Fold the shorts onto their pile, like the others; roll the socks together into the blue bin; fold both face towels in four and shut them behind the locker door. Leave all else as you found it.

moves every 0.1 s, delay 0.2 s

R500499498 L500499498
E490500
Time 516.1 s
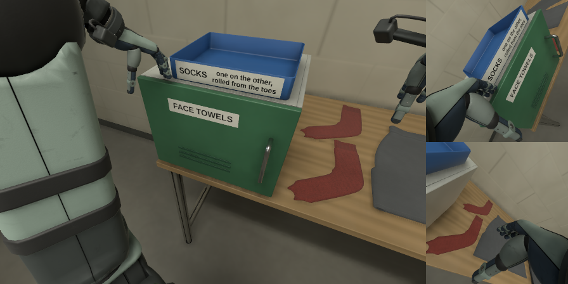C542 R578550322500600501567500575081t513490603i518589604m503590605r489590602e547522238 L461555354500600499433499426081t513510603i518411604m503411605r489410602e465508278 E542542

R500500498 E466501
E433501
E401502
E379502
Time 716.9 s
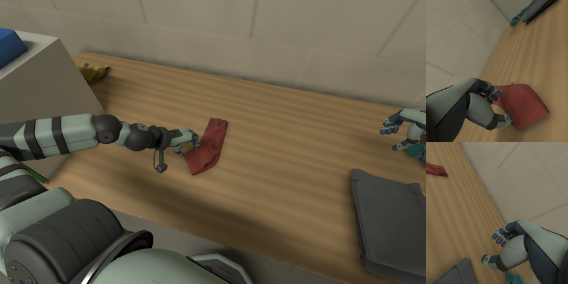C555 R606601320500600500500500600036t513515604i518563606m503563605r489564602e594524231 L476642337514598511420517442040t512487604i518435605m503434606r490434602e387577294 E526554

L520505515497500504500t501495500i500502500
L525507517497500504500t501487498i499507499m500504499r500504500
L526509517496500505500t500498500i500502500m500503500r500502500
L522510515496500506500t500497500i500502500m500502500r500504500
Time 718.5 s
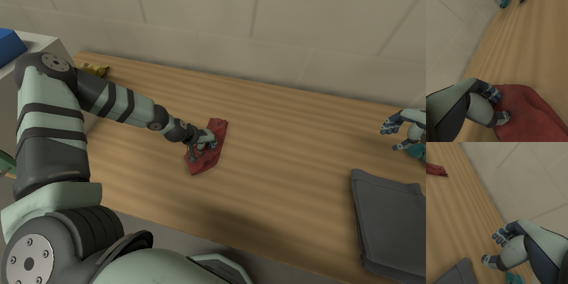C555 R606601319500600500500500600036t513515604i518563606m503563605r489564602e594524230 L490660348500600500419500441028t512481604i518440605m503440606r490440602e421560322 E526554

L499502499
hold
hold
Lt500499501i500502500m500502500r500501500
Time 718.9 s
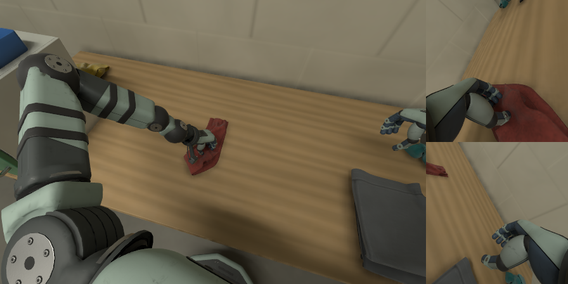C555 R606601320500600500500500600036t513515604i518563606m503563605r489564602e594524231 L490660348500600500419500441028t512481604i518440605m503440606r490440602e422561322 E526554

Lt501495499i500503499m500502499r500504500
Lt502483496i500510498m500506498r500506500
Lt503473490i499515495m500509497r500506500
Lt503473489i499515495
Lt502478489i500513495m500508497r500504500
Lt502481490i500514495m500508498r500504500
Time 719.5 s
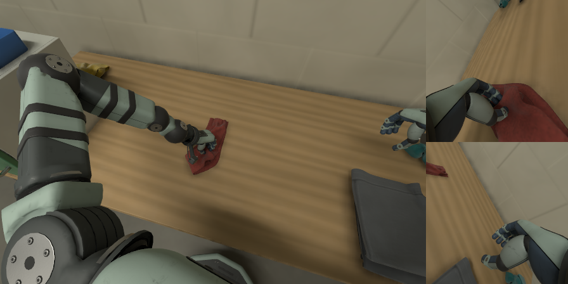C555 R606601320500600500500500600036t513515604i518563606m503563605r489564602e594524231 L490661348500600500419500441009t514469602i517449603m503446604r490445602e422561322 E526554

Lt502482491
Lt502481490i499515494m501508497r500503500
Lt502481490i499516494m501509497r500504500
Lt502480489i499517493
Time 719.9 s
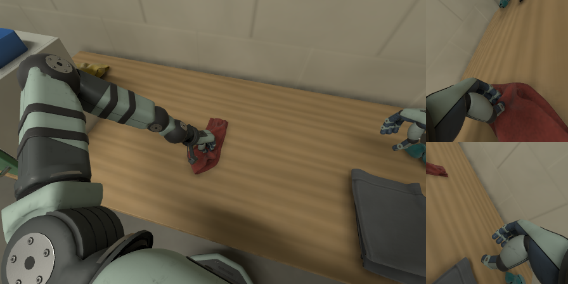C555 R606601320500600500500500600036t513515604i518563606m503563605r489564602e594524230 L490661348500600500419500441000t514463600i518450604m503449604r490450602e422561322 E526554

Lt503478487i499518492m500510496r500503500
Lt503476487i500519492m500510496r500503500
Lt503476486m500511496
Lt503475485i499520491
Li501521490m501512495r500502500
Lt504474484i500522490
Lr500502500
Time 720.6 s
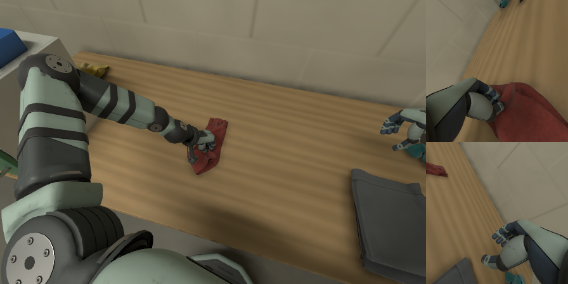C555 R606601320500600500500500600036t513515604i518563606m503563605r489564602e594524230 L490661348500600500419500441000t514462601i517451605m502451605r489454603e422561322 E526554

hold
Lt503473484m502512495r500502499
Lt503473483i498522489
hold
Lt503473483i498523489m502512494r500502500
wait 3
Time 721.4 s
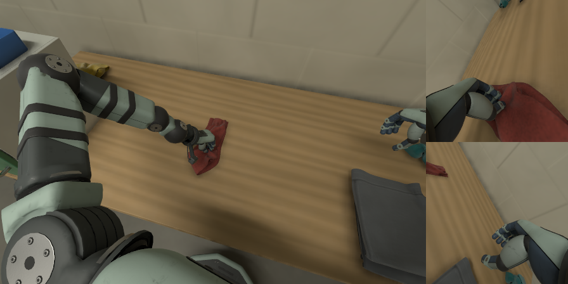C555 R606601320500600500500500600036t513515604i518563606m503563605r489564602e594524230 L490661348500600500419500441000t515462602i518451605m503452605r489457602e422561322 E526554

L499497498
L498494497501501499500
L496491496501502498500m500512494
L495488495502503497500
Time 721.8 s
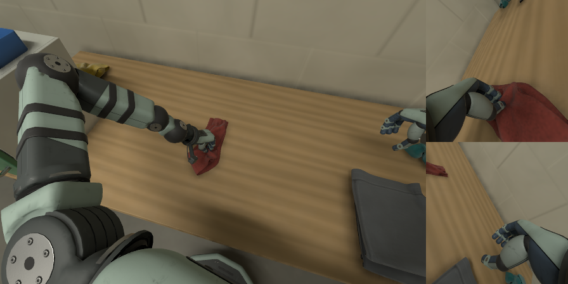C555 R605601319500600500500500600036t513515604i518563606m503563605r489564602e594524230 L490659347500600501419501442000t515462602i518451606m504452605r489458602e420560321 E526554

L495486494502503497500
L494485493502503497500
L493487493503503496500
L492488492503503496500
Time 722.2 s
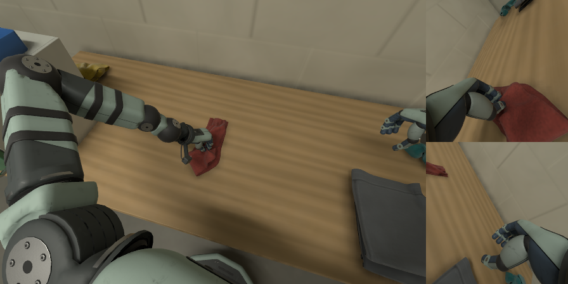C555 R606601319500600500500500600036t513515604i518563606m503563605r489564602e594524230 L488655346504600503417505445000t515462602i518451606m505453605r489459602e415559318 E526554

L491489492502503497500
L490490491502502497500e478508485
L489491491502502497500
L489490491502503496500
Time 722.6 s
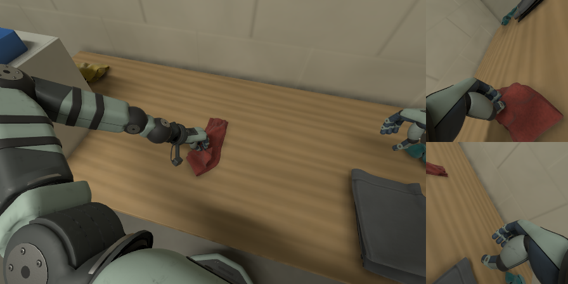C555 R606601319500600500500500600036t513515604i518563606m503563605r489564602e594524230 L485650343510599506415512449000t515462602i518451606m505453605r489459602e406560313 E526554

L489491490502503496500
L488492489502502497500
L486493489502502497500
L486494488502502497500
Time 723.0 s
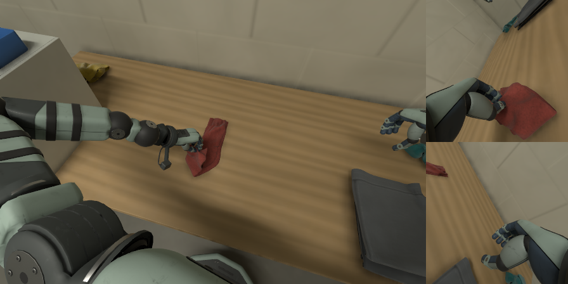C555 R606601320500600500500500600036t513515604i518563606m503563605r489564602e594524230 L480646339516598509414518452000t515462602i518451606m505453605r489459602e395566304 E526554

L488495488501503497500e480557461
L489495489501503497500e490544468
L491497490501502498500
L493499493
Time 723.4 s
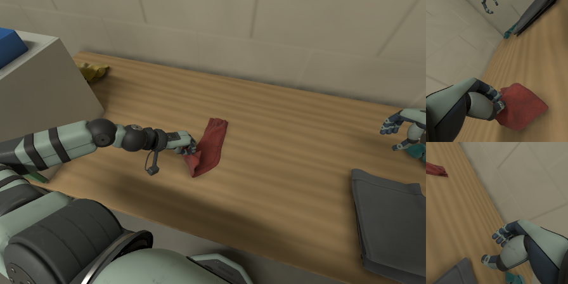C554 R606601320500600500500500600036t513515604i518563606m503563605r489564602e595524231 L475644335521597511413524456000t515462602i518451606m505453605r489459602e385586288 E526554

L496499496500500499500
hold
hold
hold
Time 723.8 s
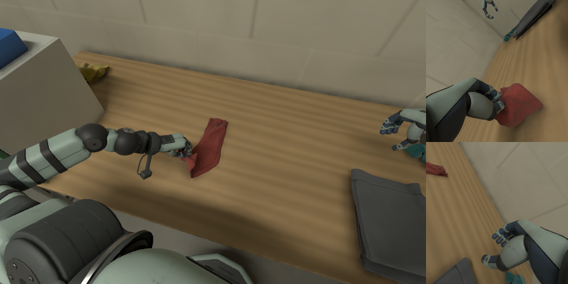C554 R606601320500600500500500600036t513515604i518563606m503563605r489564602e594524231 L472643333523597511413526457000t515462602i518451606m505453605r489459602e383594280 E526554

hold
hold
L501499499
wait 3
L497500498501500499500
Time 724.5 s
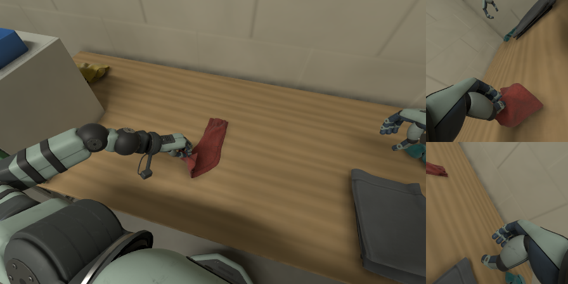C555 R606601320500600500500500600036t513515604i518563606m503563605r489564602e594524231 L473643333523597511413526457000t515462602i518451606m505453605r489459602e383594281 E526554

L494501497
L491501494501501498500
L489502493501501497500
L487503493502501497500
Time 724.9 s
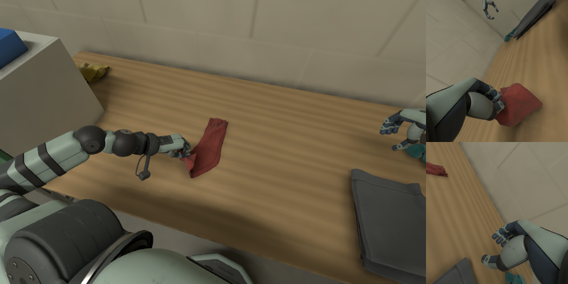C555 R606601320500600500500500600036t513515604i518563606m503563605r489564602e594524231 L471644332524596512414527458000t515462602i518451606m505453605r489459602e382595278 E526554

L486505492502501497500m499512494
L487506492502501497500
L487506493502501497500t503472483
L488506493502501497500t503472482i498524488
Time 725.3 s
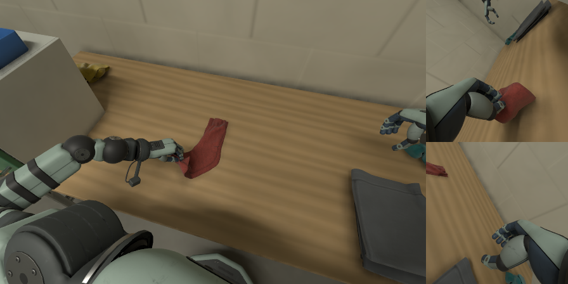C554 R606601320500600500500500600036t513515604i518563606m503563605r489564602e594524231 L466646330529595514414532460000t515462602i518451606m503453605r489459602e382601268 E526554

L488507493501501496500
L488508494502501496500t503472482i498525488m503512494r500501500e502508483
L489510494502501496500e503508484
L490511494502500496500e503507485
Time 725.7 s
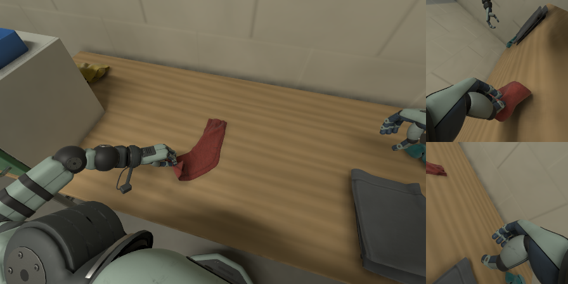C554 R606601320500600500500500600036t513515604i518563606m503563605r489564602e594524231 L460649327535592516416538462000t515462602i519451606m502454605r489459602e382604260 E526554

L490511494502500496500
L490512494502500496500
L491512495502500497500
L493512496501500498500
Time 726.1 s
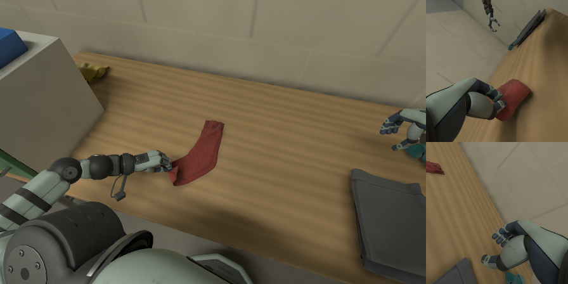C554 R606601320500600500500500600036t513515604i518563606m503563605r489564602e594524231 L456654325540590518418544464000t516462602i519451606m508454605r489460602e383606253 E526554

L495511497
L496508498
L498506498
L499503498
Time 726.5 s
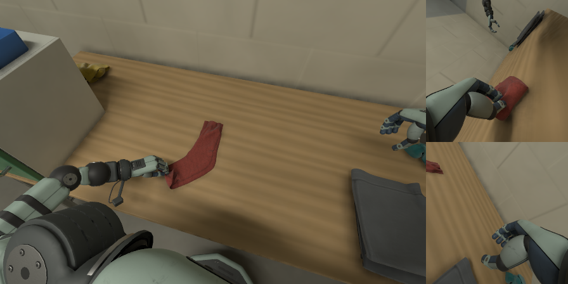C554 R606601320500600500500500600036t513515604i518563606m503563605r489564602e594524231 L453659324543588519419547464000t516462602i519451606m507454605r489460602e383608250 E526554

hold
hold
L500499499499500503500
L501497500497500505500
L502495500496500508500
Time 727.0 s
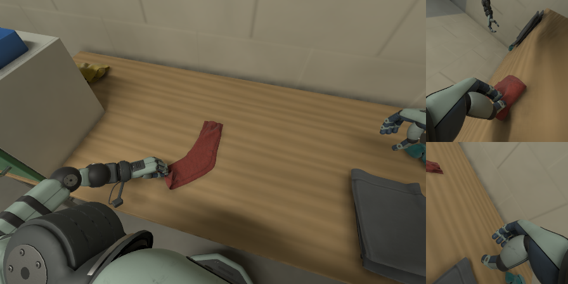C554 R606601320500600500500500600036t513515604i518563606m503563605r489564602e594524231 L453660324543588519419547464000t516462602i519451606m507454605r489460602e383608250 E526554

L503494500496500511500
L503493500495500512500e496491518
L504493501494500513500
L505493501493500514500
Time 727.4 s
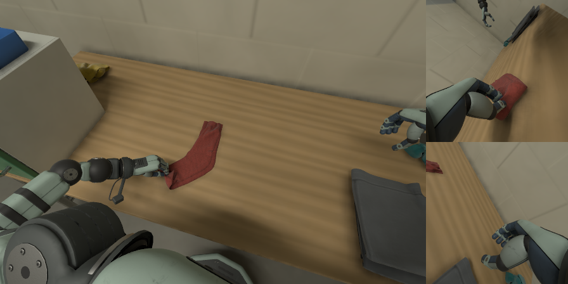C554 R606601320500600500500500600036t513515604i518563606m503563605r489564602e594524231 L453658324532594515414535462000t516462602i519451606m507454605r489460602e382604254 E526554

L505494501493500514500
L504495501494500514500
L504495501494500514500
L505496501494500514500
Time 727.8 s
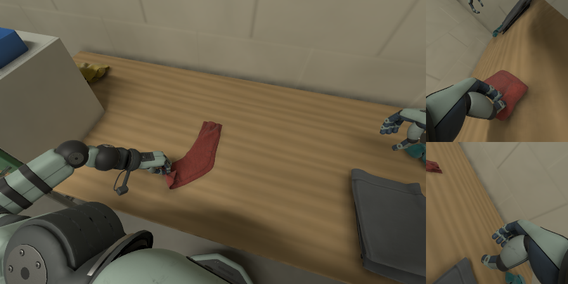C554 R606601320500600500500500600036t513515604i518563606m503563605r489564602e594524231 L454656324512599505409513460000t516462602i519451606m507455605r489460602e380598266 E526554

L504497500494500514500
L504498500494500514500
L504498501494499514500
L504498501494499514500
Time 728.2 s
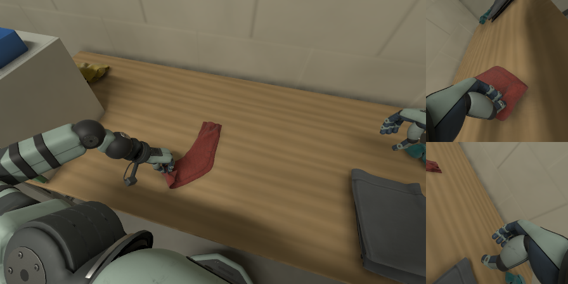C555 R606601320500600500500500600036t513515604i518563606m503563605r489564602e594524231 L455655325491600496409490460000t516462602i519451606m507455605r489460602e382586283 E526554

L504498500493500514500
L505499500493500514500
L505499501494500514500
L505499502494500514500
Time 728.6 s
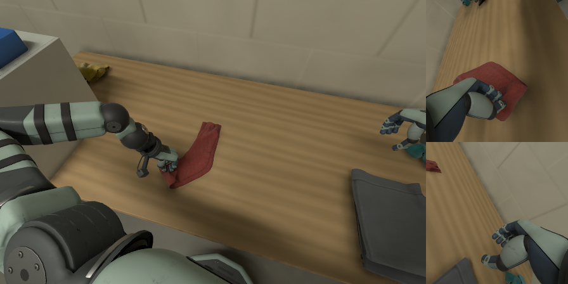C555 R606601320500600500500500600036t513515604i518563606m503563605r489564602e594524231 L456654325470595486414467461000t516462602i519451606m507455605r489460602e393569302 E526554

L506500502494500514500
L507501502494500514500
L508501502494500514500
L509502503494500514500
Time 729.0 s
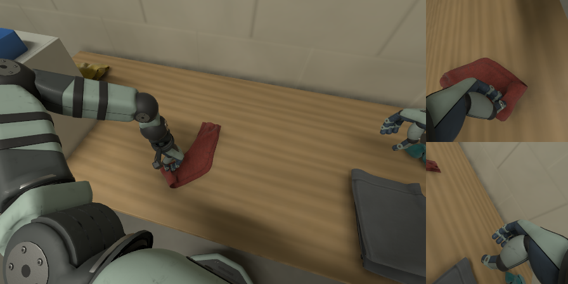C555 R606601320500600500500500600036t513515604i518563606m503563605r489564602e594524230 L458654326451584478423446465000t516462602i519451606m507455605r489460602e411558316 E526554

L510502504494500513500
L510502503t502471481
L509502503500500501500
L507502502503500493500
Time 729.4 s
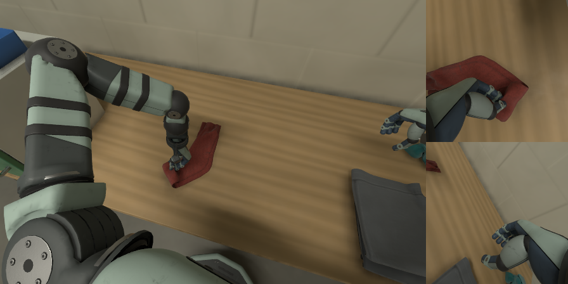C555 R605601319500600500500500600036t513515604i518563606m503563605r489564602e594524230 L461655327435570471436429471000t516462602i519451606m507455605r489460602e431555323 E526554

L506502502506500488500
L505502502507500486500
L505502502506500486500
L505501502506500485500
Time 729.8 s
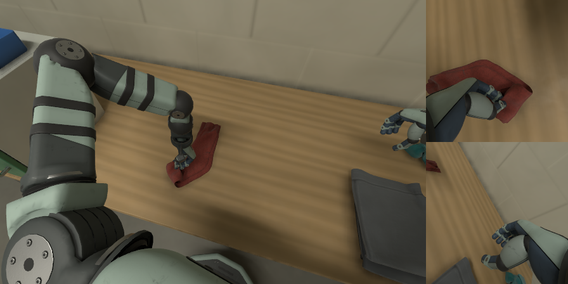C555 R605601319500600500500500600036t513515604i518563606m503563605r489564602e594524230 L465656329440576473431435469000t516462602i519451606m507455605r489460602e430555323 E526554

L504501501507500486500
L502502500506500487500
L501502500505500488500
L501501500504500491500
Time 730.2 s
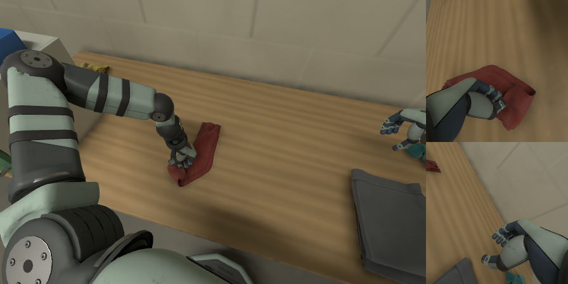C555 R606601319500600500500500600036t513515604i518563606m503563605r489564602e594524230 L468657330458589481419454463000t516462602i519451606m507455605r489460602e417559319 E526554

L501500499503500494500
L500500499502500497500
L500500499
hold
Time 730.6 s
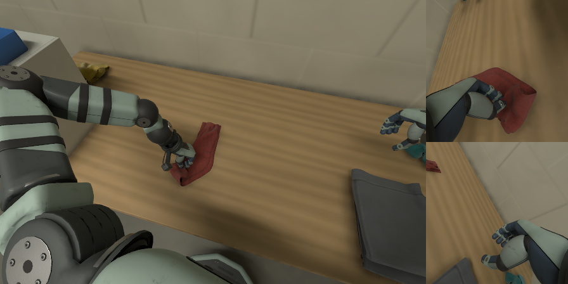C555 R606601320500600500500500600036t513515604i518563606m503563605r489564602e594524231 L469658331471595487414468461000t516462602i519451606m507455605r489460602e407563314 E526554

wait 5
L501500500501499498500
L502500501502497497500
L503501501502495496500
L504501501503494494500
